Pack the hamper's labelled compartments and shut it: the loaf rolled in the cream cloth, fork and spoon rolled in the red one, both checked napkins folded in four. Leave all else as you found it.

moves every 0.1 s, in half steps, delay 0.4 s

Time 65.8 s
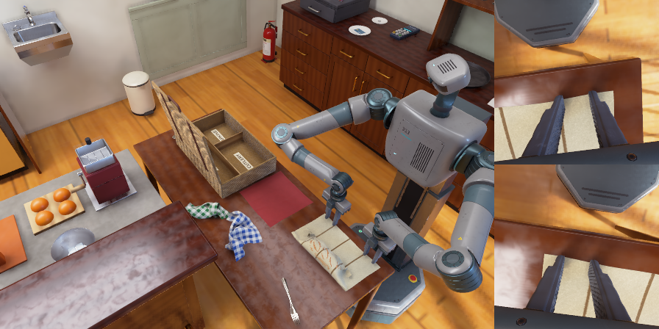C545 R589850498499600500557500418037e536775563 L622850449499600500557500418037e645743378

R502504501 L502504501
R502506501 L502504501
L502506501500500500497
R503504499500500500494 L501506503500500500504
L501504503500500500505
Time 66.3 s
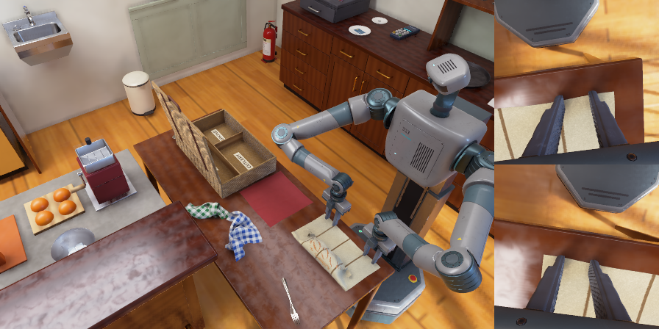C545 R589851498500600500557500418037e536775563 L622851449499600500557500418037e645743379

R504504498500500500493 L499504504500500500504
R503502495500500500494 L498504506
R503502495 L498504506500500500493
R505504496500500500493 L498502506
R505504496 L498504506503500499494
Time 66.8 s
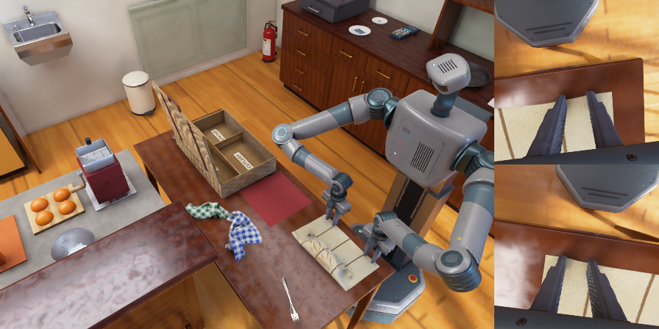C545 R589851498500600499557500418030e536775563 L622851450499600500557500418026e645743379

R505502496500500500494 L498504506
R505502496 L498504506500500500496
R505502496500500500496 L498502506
R505504496 L498504506500500500497
R505504496500500500497 L497504508
